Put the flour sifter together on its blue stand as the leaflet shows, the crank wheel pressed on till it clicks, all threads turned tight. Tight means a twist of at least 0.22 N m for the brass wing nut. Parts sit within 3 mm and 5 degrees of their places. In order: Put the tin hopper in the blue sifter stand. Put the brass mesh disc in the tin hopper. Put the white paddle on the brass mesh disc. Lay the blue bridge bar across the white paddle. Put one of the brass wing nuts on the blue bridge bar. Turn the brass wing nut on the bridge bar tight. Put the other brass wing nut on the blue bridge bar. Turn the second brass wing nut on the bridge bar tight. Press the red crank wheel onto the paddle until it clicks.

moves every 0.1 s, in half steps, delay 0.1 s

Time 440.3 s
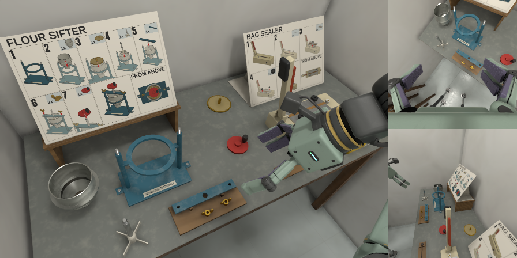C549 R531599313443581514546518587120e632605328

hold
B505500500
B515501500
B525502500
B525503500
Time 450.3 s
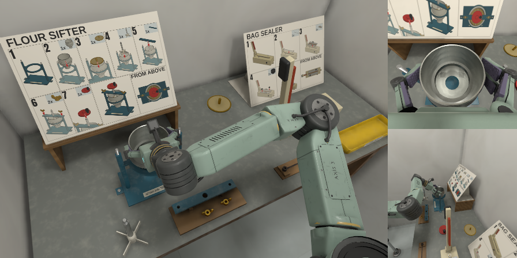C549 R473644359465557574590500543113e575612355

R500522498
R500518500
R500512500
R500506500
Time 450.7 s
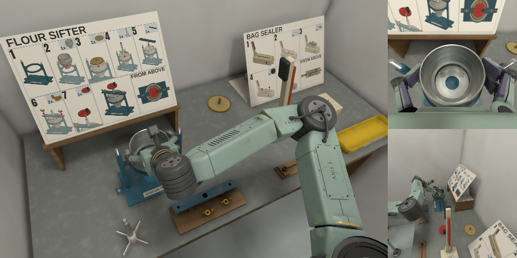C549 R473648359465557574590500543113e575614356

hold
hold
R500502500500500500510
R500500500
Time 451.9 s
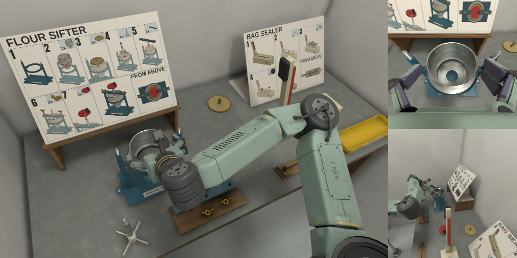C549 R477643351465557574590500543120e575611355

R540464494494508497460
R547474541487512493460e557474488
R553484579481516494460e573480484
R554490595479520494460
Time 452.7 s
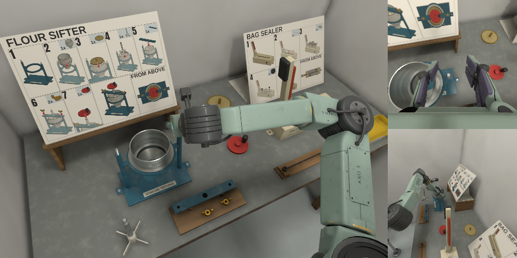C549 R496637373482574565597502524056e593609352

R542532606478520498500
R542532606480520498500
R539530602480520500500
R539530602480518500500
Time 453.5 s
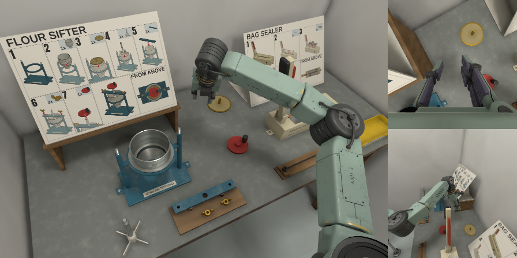C549 R514650417499592539600503495040e593618354

R537528599482518500500
R534526593482518498500
R537530585482518500500
R549542565484518502500
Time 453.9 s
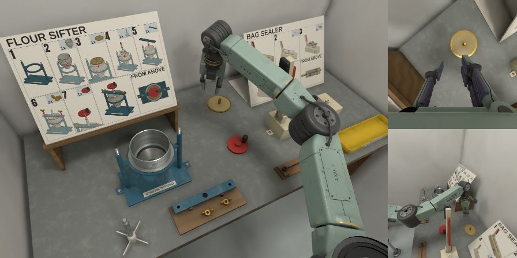C549 R522656437504597524598501481040e580620357

R557552544486516501500
R551556529488514501500
R534550516492508501500
R517534506498504500500
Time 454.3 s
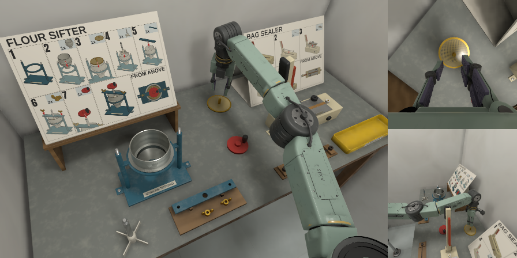C549 R533667446503599512595500470040e568623357

R506520503
R500508502
hold
hold
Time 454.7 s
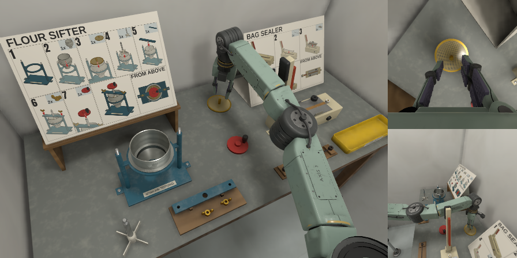C549 R534671446503599512595500469040e569625358

R500500500
R500504500
R498514502
R498526504
R499540506
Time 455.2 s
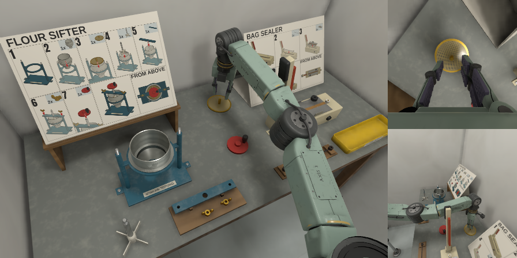C549 R534672446503599512595500469040e569626358

R501548506
R501546506
R500534504500500500460
R500524502
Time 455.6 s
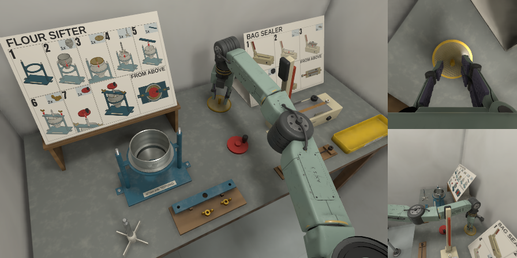C549 R534680448504599512595500469040e568630358

R500514502
R502506502
hold
R500500500
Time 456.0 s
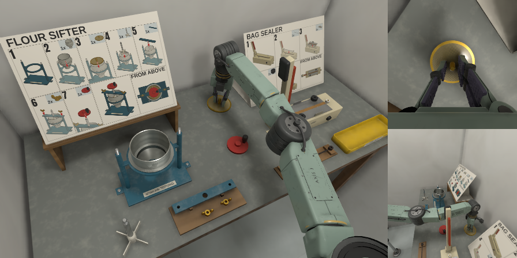C549 R534684448504599512595500469021e568632358

hold
hold
hold
R500498500
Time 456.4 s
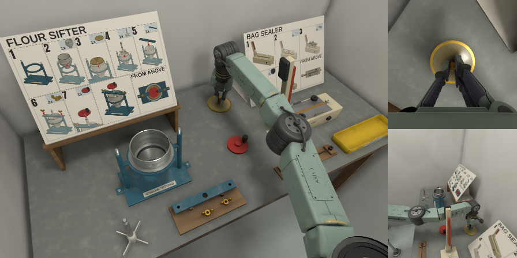C549 R534684448504599512595500469010e568632358

R500488500
R500476500e494482501
R500472500e494478501
R500480500e498478500
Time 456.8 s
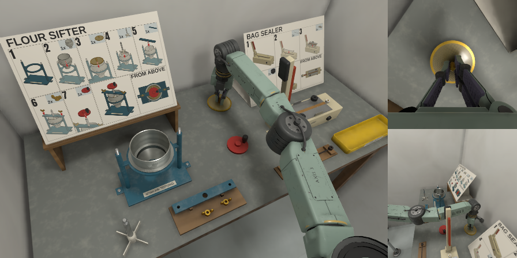C549 R534682448503599512595500469010e568630358

Re500490502
R500500500
hold
Re498500502
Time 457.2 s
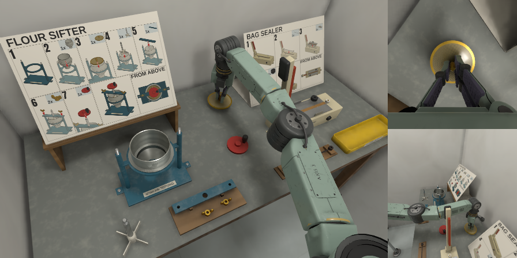C549 R534679448503599512595500469010e568627358

hold
hold
R500498500
R498486498500498500500
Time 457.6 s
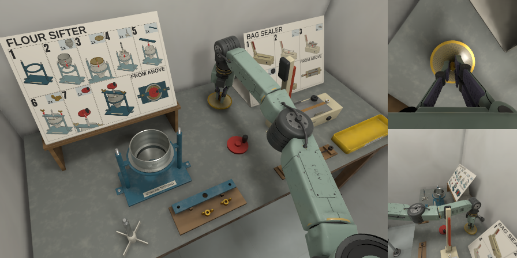C549 R534679448504599512595500469010e567628358

R491470495500496500500
R476448482500486500500
R463432472500478500500
R454424463500470500500
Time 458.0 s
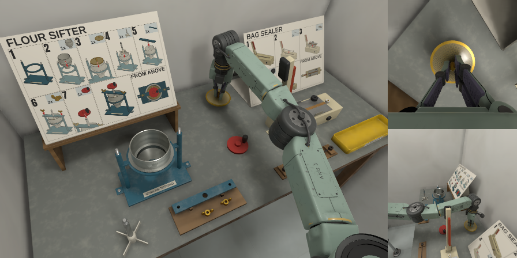C549 R531672446503599512597500476010e568625358

R447424453498466500500
R447430441498464498500
R452436431498464500500
R457440422498464500500
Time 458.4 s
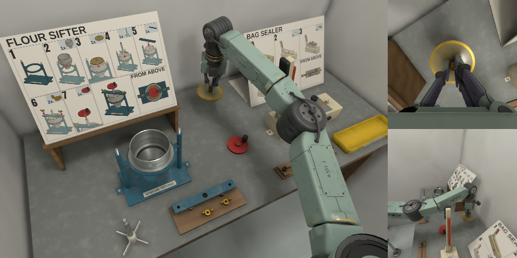C549 R520656435501599513600499500010e571618357

R461444416498464500500
R461444414498464500500
R459444414498464500500e521464490
R459444414496464500500e511460489
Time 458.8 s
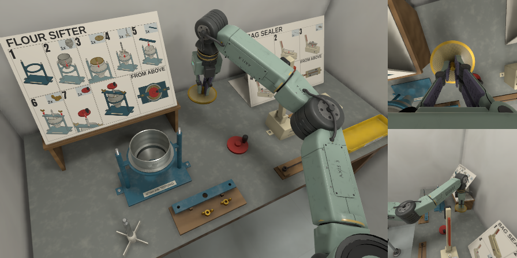C549 R512644418497599513597499526010e579613356

R458444412496462500500
R459444414498464500500
R459444414498464500500
R457442414498464500500
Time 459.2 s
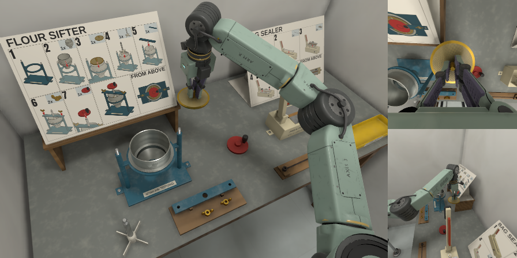C549 R503633400495599511587499550010e581606354

R456444412498462500500
R457450414498462500500
R455460416498464500500
R445482415498464500500
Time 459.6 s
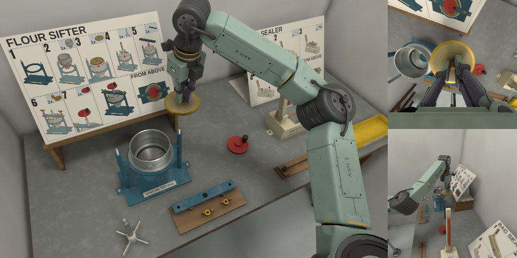C549 R494622382492599509570500571010e578601352

R439508420498464500500
R433528421498464500500
R436534424498466502500
R445538436500470502500
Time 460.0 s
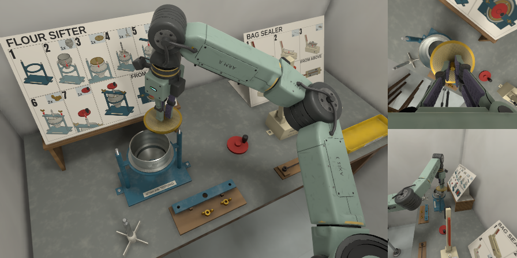C549 R481624365490599506550500587010e570600352

R459540454500478502500
R479540476498488500500
R493536491
R500526498e510498501
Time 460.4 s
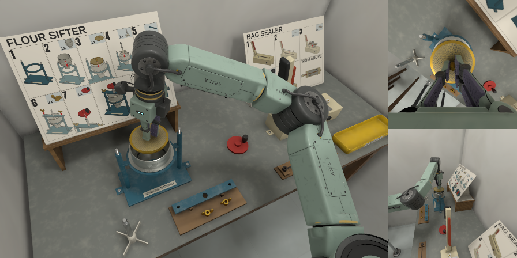C549 R474632357489599504537500593010e565604353

R500516500e512486497
R500506500
hold
hold
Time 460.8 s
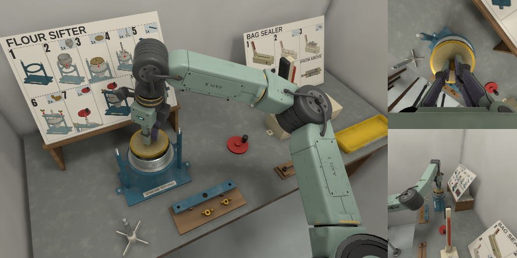C549 R474635357489599504537501593010e566604353

R500504502
R500508502
R500514500
R500516500
R500522500
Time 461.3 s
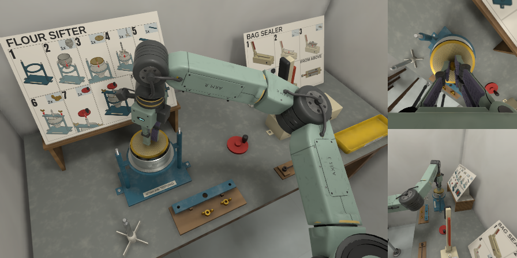C549 R474637357489599504537501593010e567604354

R500526500
R500536500
R500542500
R502546500
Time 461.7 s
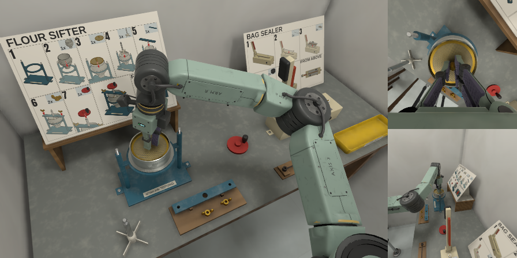C549 R474642357489599504537501593010e567607355

R500542500
R500534500
R500526500
R500520500
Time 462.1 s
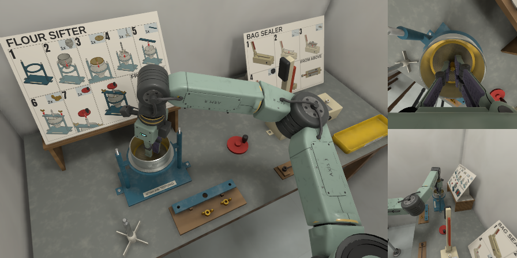C549 R474651357489599504537500593010e569611356

R500512500
R500506500
hold
hold
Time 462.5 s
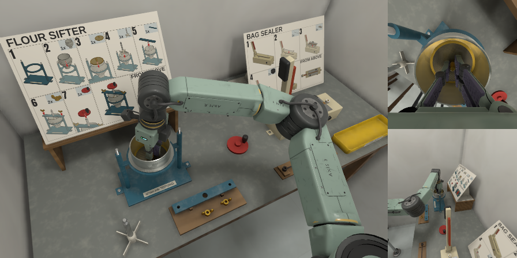C549 R474654357489599504537500593010e569612356

R500502500500500500510
R500502500500500500508
hold
hold
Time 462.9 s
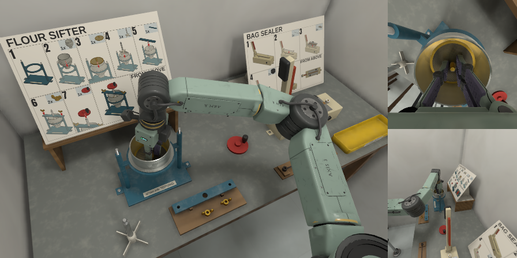C549 R474654357489599504537500593018e569613356

R500490500500500500510
R500476500
R500456500
R500436500
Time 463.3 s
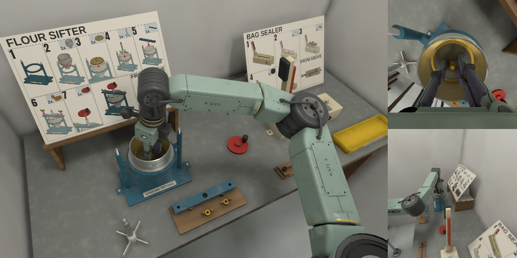C549 R474651357489599504537500593028e569611356

R501424494500498502517
R504420481503494508500
R510430461504486516500
R515438436507476525500
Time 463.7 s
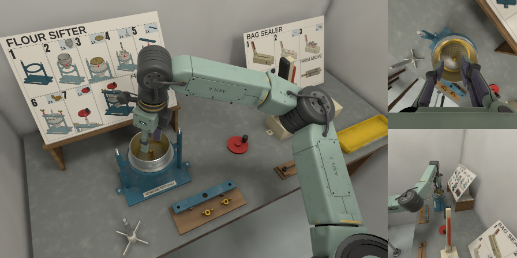C549 R474636355485599505535500594042e569605354

R511448418508468533500
R499462412508464535500e541530508
R488484411504464538500
R481512420500464536500
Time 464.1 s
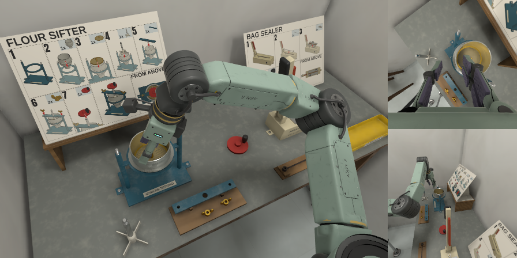C549 R475626338461592505512500599045e579606354

R490542427496464539500
R505570435494464539500
R520586440492464539500
R524590443492462537500
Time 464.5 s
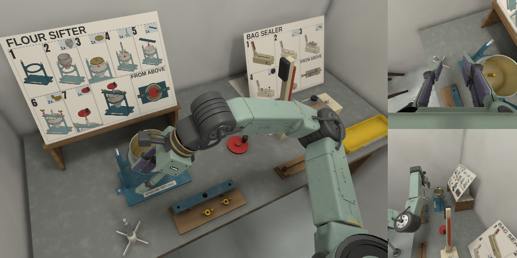C549 R475636323438578491486501599045e586625357

R519578450491468533500
R508564459495476525500
R497544472498486514500
R492526483499494506500
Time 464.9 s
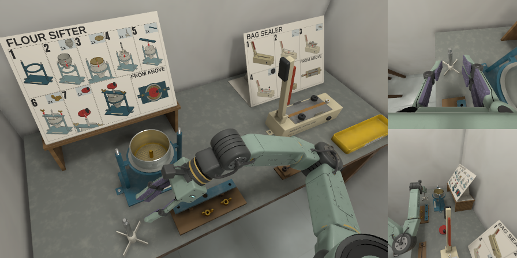C549 R478651313426563474467500594045e598655352

R493512493
R496504498
hold
hold
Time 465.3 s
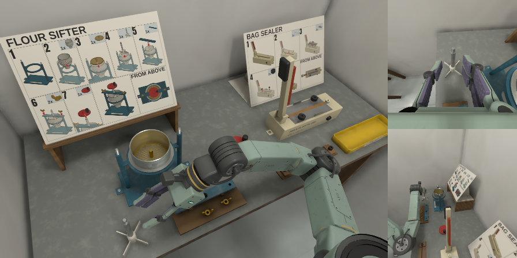C549 R476653312426561473465500594045e598660351

hold
R490508497
R479516494
R469524489
R463530488
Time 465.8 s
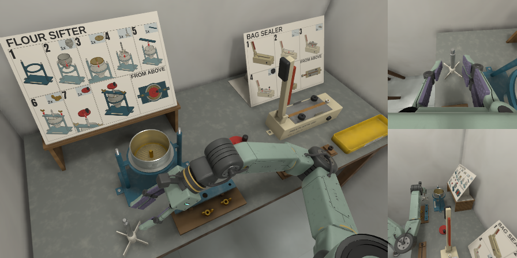C549 R474655311426562473465500594045e596660351

R460532486e464516502
R462532486e464520500
R466528488e470516499
R473524489500500500460
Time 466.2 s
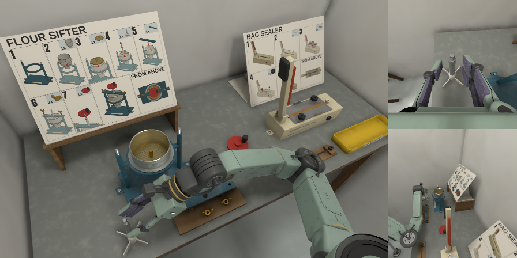C549 R465662308426562473465500594045e589663352

R481518492500500500460
R487510495500500500460
R494504499500500500460
hold
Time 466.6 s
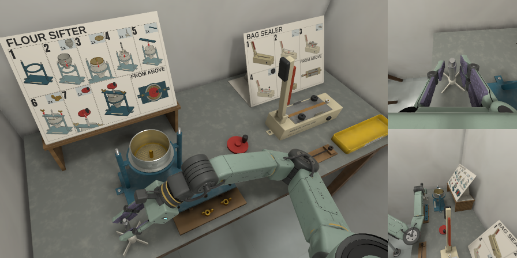C549 R462665307426562472465500594030e585664352

R500500500
hold
hold
hold
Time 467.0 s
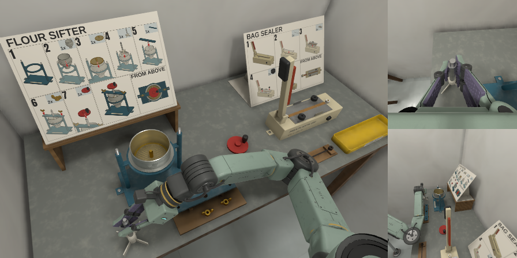C549 R461665307426562473465500594014e584664352

R500486500
R500468502500502500500
R503442508500506500500
R506424517500512500500
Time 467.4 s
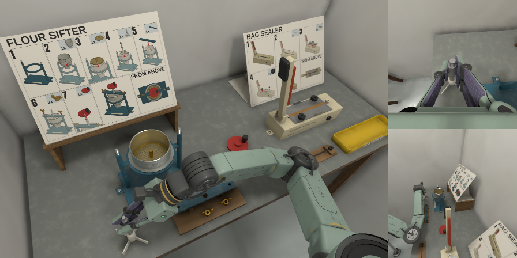C549 R462661307426562473466500594013e583662353

R507408529500522500500
R508402537500530500500
R508400541500532502500
R511398543500532502500
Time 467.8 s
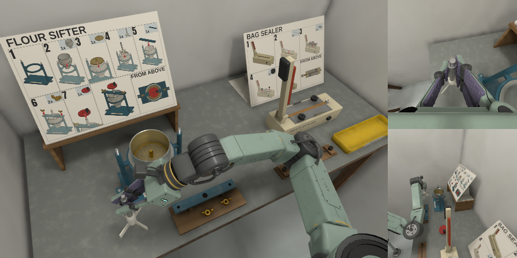C549 R463642314423562486482500598013e582649357

R511400543500532500500
R511402545500532500500
R514410553500532500500
R519422564500532502500
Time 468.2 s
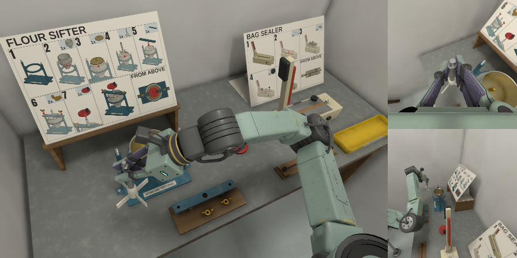C549 R466621323421562504505500600013e582631358

R521442582500534502500
R520464596500534500500
R515480605500532500500
R513490603502530500500
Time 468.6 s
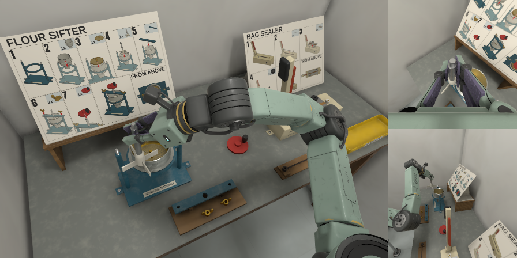C549 R470610340425562522528501596013e587621357

R512502589502528500500
R509514567502522500500e510506499
R504526538500512500500
R501532514500504500500
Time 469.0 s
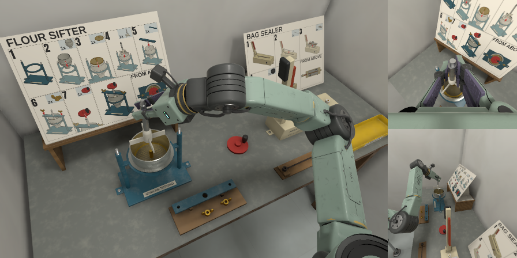C549 R472612357429562535544500590013e590620356

R500524502
R500516498
R500508498
hold
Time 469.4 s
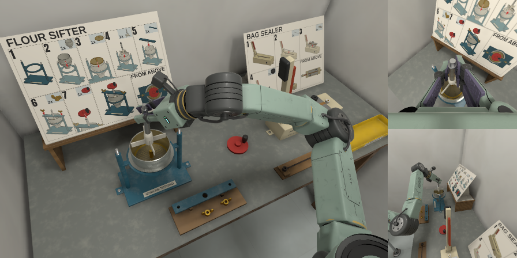C549 R472616358430562536545500589013e591623356

hold
hold
R500504502
R500512502
R502526502
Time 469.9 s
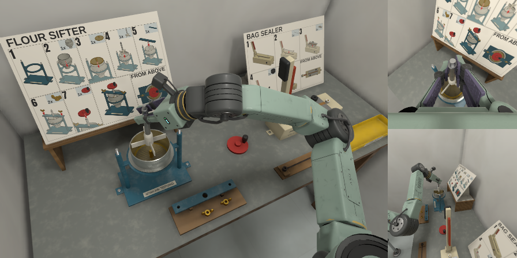C549 R472617358430562535545500589013e591624356

R502538500
R500538502
R500532500
R500526500
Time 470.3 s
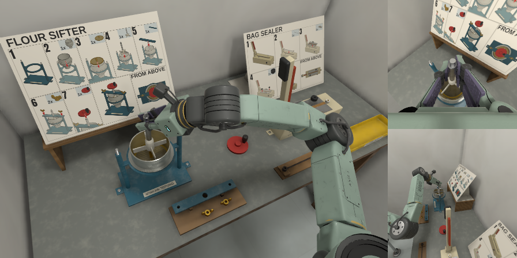C549 R472624358430562536545500589013e593628356

R500520500
R500518500
R500520500
R502524500
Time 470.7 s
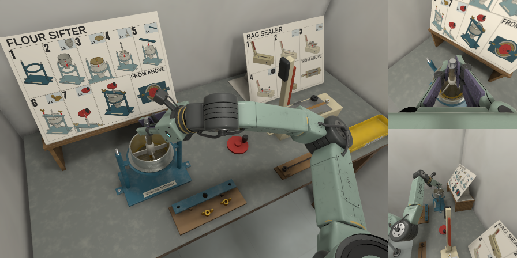C549 R472628358430562535545500589013e594631356

R502524500
R500522500
R500518500
R500510498
